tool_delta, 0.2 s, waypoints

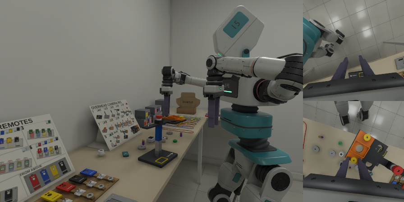R 95 210 1092, -2 100 -4, -27 -4 -96, 34. L 269 191 759, 1 100 0, -59 0 -81, 45. Base. Camera 429, 0 12 99, 100 0 0

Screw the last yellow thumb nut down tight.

R500500500500500469466 L500500500 B500500500
